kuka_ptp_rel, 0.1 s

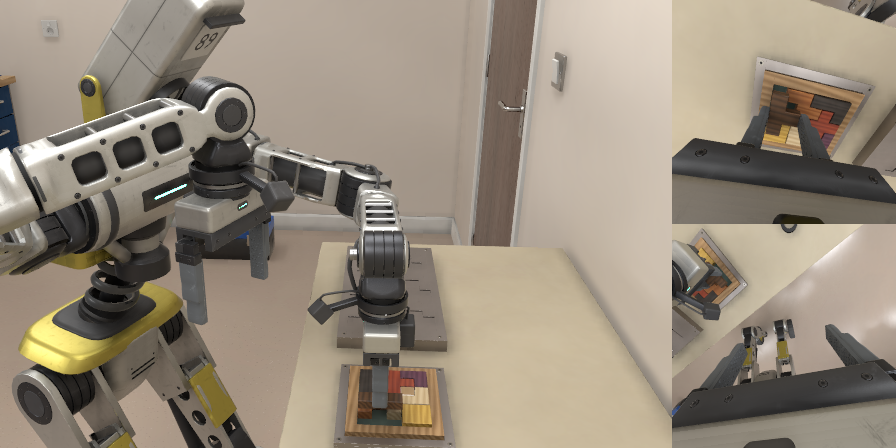R joints 125 50 -95 109 -61 103 -119, 370 -201 273, 0 0 -100, 0 -100 0, 110. L joints 82 3 -82 69 -100 95 -92, 489 -30 64, 0 0 -100, -40 92 0, 41. Torso joints 356. Base. Camera 779 -732 620, -42 83 -37, 89 46 0

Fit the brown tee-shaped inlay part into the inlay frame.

L: PTP_REL {A1 -0.21, A2 -0.01, A3 -0.16, A4 -0.01, A5 -0.13, A6 -0.25, A7 0.01}
L: GRIP(32.5)
